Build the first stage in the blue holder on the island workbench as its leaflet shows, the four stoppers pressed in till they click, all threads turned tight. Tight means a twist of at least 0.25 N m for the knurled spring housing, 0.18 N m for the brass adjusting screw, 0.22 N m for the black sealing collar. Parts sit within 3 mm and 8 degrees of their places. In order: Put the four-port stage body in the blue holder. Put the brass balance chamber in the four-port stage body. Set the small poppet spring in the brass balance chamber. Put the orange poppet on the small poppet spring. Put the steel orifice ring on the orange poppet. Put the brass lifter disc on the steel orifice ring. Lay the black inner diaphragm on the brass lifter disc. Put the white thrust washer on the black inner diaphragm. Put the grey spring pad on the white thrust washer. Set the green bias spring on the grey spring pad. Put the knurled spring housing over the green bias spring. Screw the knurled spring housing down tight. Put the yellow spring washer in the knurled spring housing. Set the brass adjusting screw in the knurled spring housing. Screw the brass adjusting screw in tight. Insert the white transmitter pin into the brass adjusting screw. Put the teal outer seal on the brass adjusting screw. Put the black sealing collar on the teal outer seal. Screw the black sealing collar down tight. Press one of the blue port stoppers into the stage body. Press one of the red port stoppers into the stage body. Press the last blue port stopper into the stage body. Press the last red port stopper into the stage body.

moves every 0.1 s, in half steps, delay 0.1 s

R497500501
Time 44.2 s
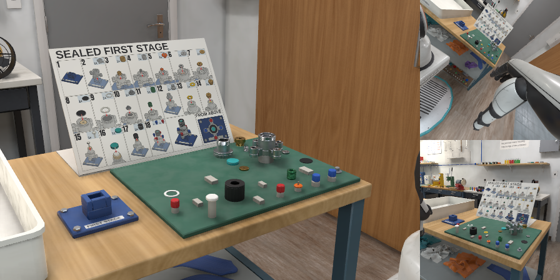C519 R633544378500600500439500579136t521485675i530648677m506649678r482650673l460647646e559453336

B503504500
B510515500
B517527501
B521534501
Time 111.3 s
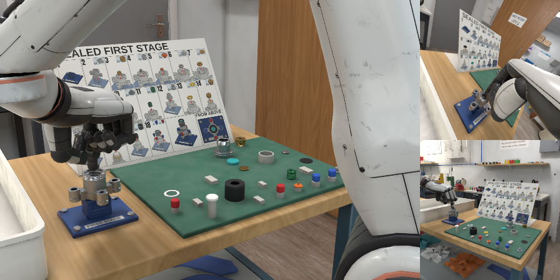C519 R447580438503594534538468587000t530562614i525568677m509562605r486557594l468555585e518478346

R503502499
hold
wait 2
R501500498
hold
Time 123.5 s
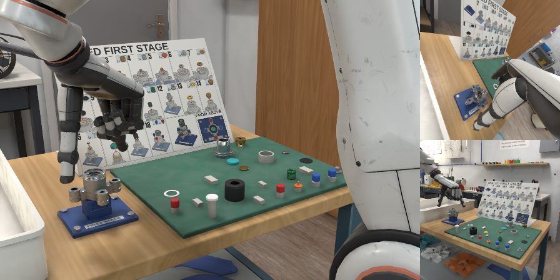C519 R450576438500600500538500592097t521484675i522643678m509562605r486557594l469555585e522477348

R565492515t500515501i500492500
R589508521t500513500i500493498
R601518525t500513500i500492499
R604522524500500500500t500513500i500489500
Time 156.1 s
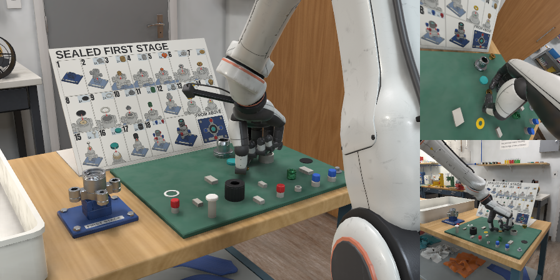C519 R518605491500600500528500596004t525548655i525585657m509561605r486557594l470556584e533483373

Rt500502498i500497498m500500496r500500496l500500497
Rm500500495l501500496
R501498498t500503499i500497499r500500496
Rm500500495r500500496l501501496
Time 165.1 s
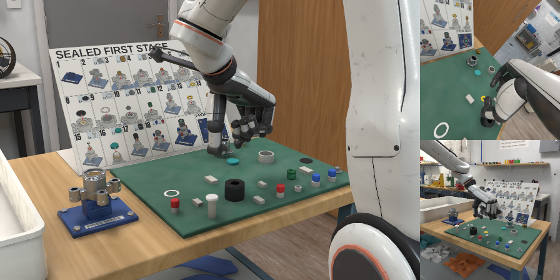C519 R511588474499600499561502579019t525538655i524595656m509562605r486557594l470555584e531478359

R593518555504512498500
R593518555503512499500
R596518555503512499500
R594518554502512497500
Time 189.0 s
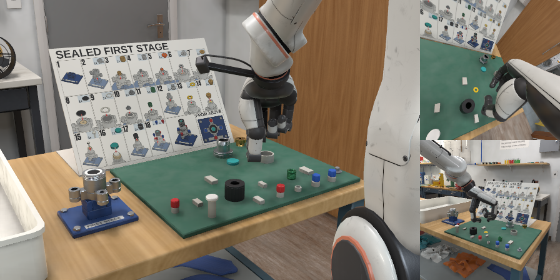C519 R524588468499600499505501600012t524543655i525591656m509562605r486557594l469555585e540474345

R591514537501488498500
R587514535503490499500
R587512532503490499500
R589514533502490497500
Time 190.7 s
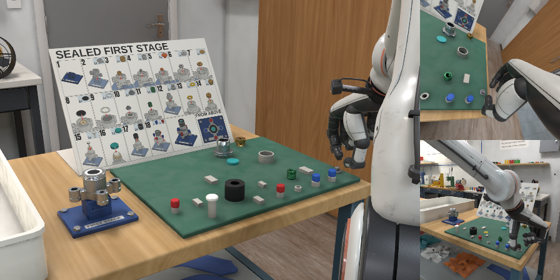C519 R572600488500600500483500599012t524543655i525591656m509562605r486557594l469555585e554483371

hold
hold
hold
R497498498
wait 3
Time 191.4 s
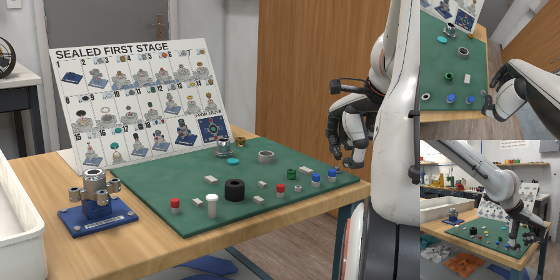C519 R571600487500600500483500599012t524543655i525591656m509562605r486557594l469555585e554482371

R489510495
R480520491
R483524493
R495520497
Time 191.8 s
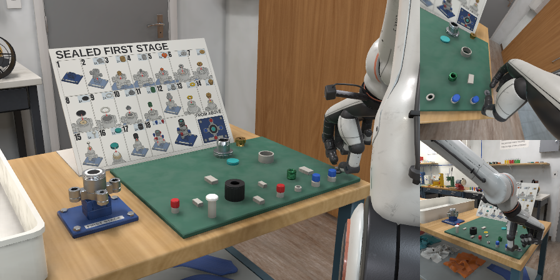C519 R569603487500600500483500599012t524543655i525591656m509562605r486557594l469555585e553483371

R498512499
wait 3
R499500497
Rt500503500i500498501
Rt500505500i500496501
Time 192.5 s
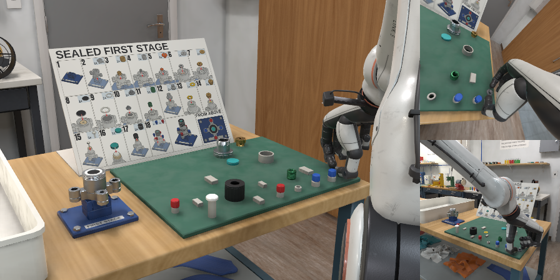C519 R568605487500600500483500599012t524543655i525591656m509562605r486557594l469555585e553483372

Ri500495500
Rt500503500i500495500
Rt500502500i501495500
R499500497t500502500i501495500
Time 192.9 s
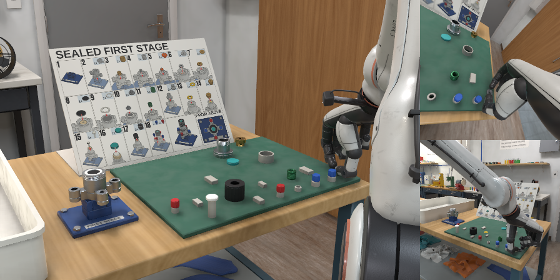C519 R568605487500600500483500599006t524548655i525588657m509562605r486557594l469555585e553483372

Rt500502500i501495500
Rt500503500i500495500
Rt500500499i500498499m500500499l501500499
Rt500503498i500497498m500500496r500500496l501501497
Rm500499495l501501496
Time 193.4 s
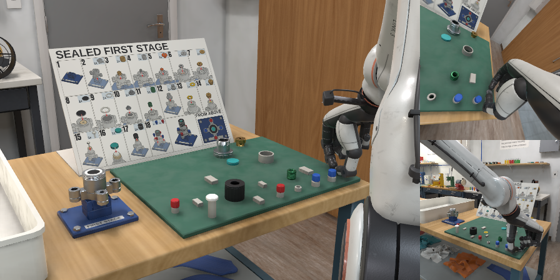C519 R568605487500600500483500599003t524549655i525584657m509562605r486557594l470555585e553483372

Rt501504498i501496498m500500495r500500496l501501496
Rm500500495r500500496l501501496
Rm500500496r500500496
Rm500500496r500501496l500501497
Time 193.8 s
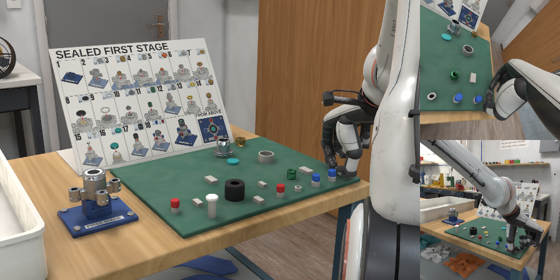C519 R568605486500600500483500599003t524549655i526584656m509562599r486557589l470556580e553483372

R498496499m500500496r499501496l500501497
R499480497
R497458498i500496499m500501497r499501497l500501498
R486432493500502500500
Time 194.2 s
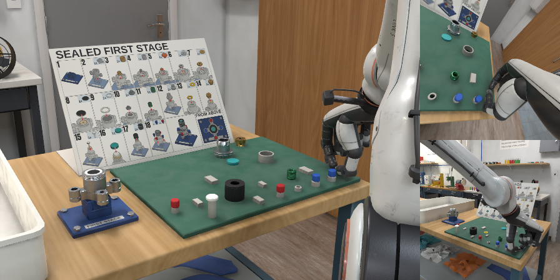C519 R568604486500600500483500599003t525548655i526584656m509562594r486558584l470558576e553483371

R468422486500506500500
R444430476500510500500r500502499
R423446467500512500500
R410468461498512499500
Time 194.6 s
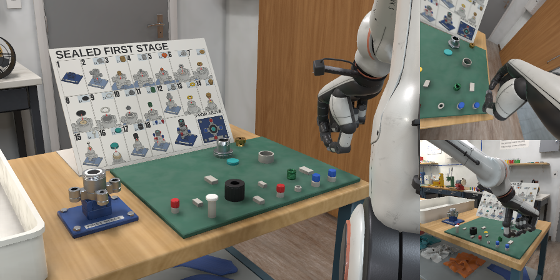C519 R562589484500600501488499599003t525549655i525584657m509563592r486559582l469559575e548478361

R406484461497512501500
R403492461499512502500
R401492460499512502500
R403490459499512502500
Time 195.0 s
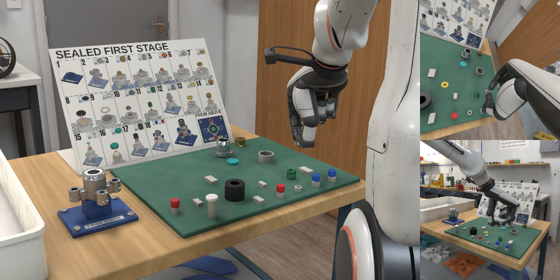C519 R542584476500600501498499600003t525549655i525584657m509563592r486560582l469559574e542475349

R406492461499512502500
R403494459497512501500
R404494460497512501500
R403492461499512502500
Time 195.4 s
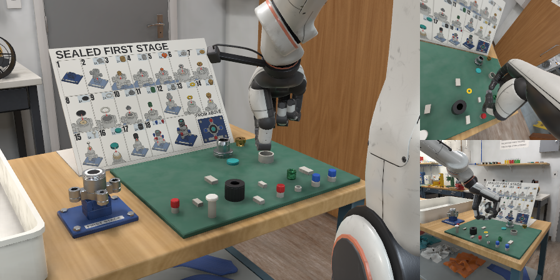C519 R519583466501600501508499600003t525549655i525584657m509563592r486560582l469559574e540474340

R403492461499512502500
R404494460499512502500
R404494460498512503500
R404494460496512502500
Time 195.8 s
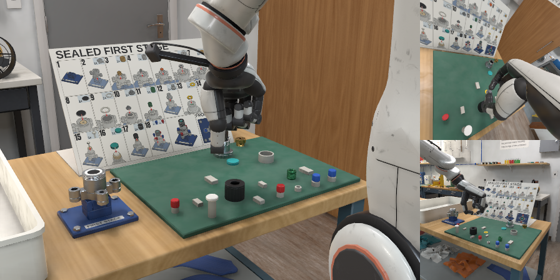C519 R500581459501600501517498599003t525549655i525584657m509563592r486560582l469559574e540474339

R406494461496512502500
R403494461497512501500
R403494461497512501500
R403494461496512502500
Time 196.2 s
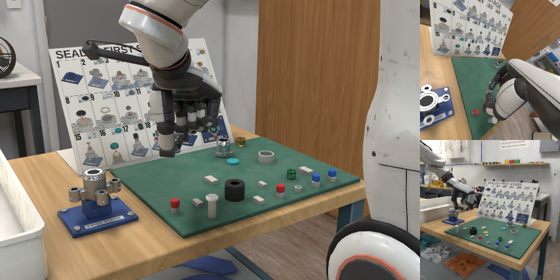C519 R480579450501600502526498597003t525549655i525584657m509563592r486560582l469559574e536474342

R406494461496512502500
R410496461496510502500
R414502464496510502500
R436510474497508501500
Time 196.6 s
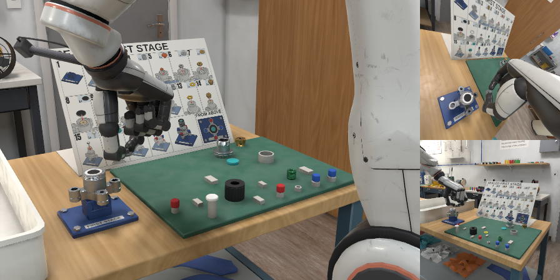C519 R459578442500600501535499594003t525549655i525584657m509563592r486560582l469559574e527476347

R461516483
R484512492t499504499i501495498
R497504498498500503500
hold
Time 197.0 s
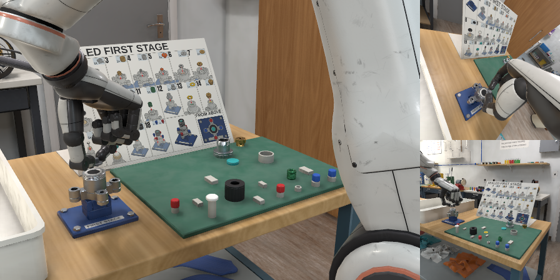C519 R449581437501600501538499592003t525549655i525584657m509563592r486560582l469559574e520478350

Ri501496498
R503500499t501503498i501497498m500500501r500500501l501499501
Rm500500503r500499502l501499502
Rt501503499r500499503
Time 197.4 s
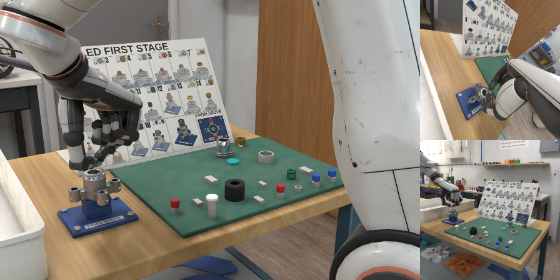C519 R448581438500600500538500592004t524548655i526583657m509563592r486560582l470558575e520478350

Rm500500503l500499502
hold
hold
hold
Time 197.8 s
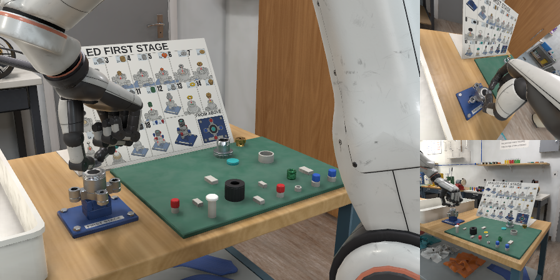C519 R448581438500600500538500592004t524548655i526583656m509563596r486559585l469557577e520478350

R503498499
R504498501
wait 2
R503498499
hold
Ri500498499r500500501
R495504504
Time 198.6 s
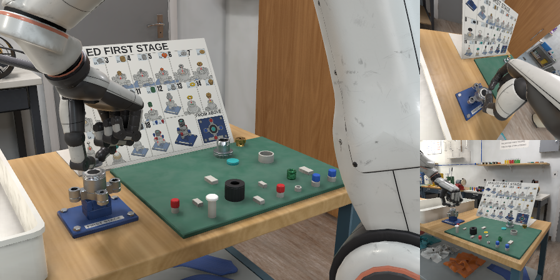C519 R449581438500600500538500592004t524548655i526583656m509563596r486559585l469557577e520478350

R490512508
R492512504
R499508502
R501506498
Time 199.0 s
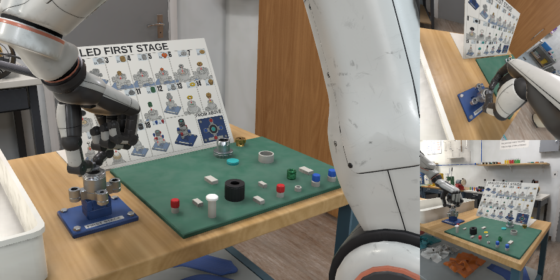C519 R447583439500600500539500592003t524548655i526583656m509563596r486559586l469557577e518479351

R503506499
hold
hold
hold
Rt500502499i500499500
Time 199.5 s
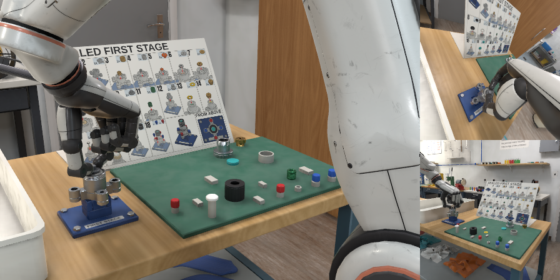C519 R447584439500600500538500592003t524548655i526583656m509563596r486559586l469557577e518479351

Rt500501500i500499500
Rt500499500i500501500
Rt500498500i500502500
Rt500497500i500503500
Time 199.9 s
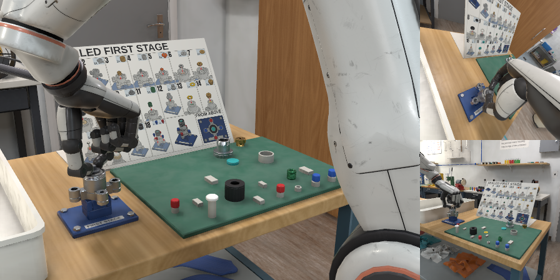C519 R447584439500600500538500592005t524547655i526584657m509563596r486559586l469557577e518479351

Rt500494500i499507500m500500503r500500503l500500502
Rm500499506r500498504
Rm500499507r500498505l500500502
Rm500500506r500498504l501500502
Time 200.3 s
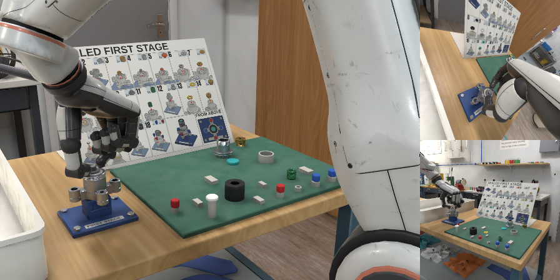C519 R447584439500600500538500592013t524542655i525591657m509562600r486558589l469557579e518479351

Rr500500503l501500502
Rr500500502l500500502
Rt501500499l500500502
R501490498r500500501l500500502
R501472498
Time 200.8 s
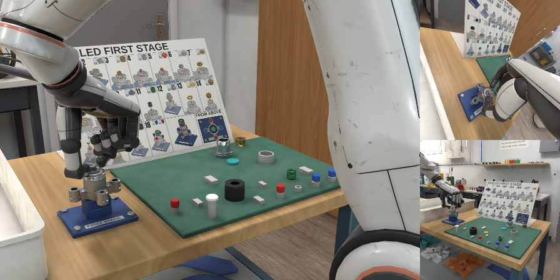C519 R447584439500600500538500592014t524541655i525591657m509562605r486557593l469557582e518479351

R507460497l501499501
R515460496l501499501
R516472494
hold
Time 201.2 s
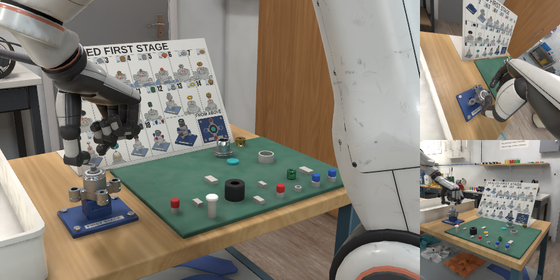C519 R448577438500600500538500592014t525541654i525591657m509562605r486557594l470556584e520478349

R504498498
hold
hold
hold
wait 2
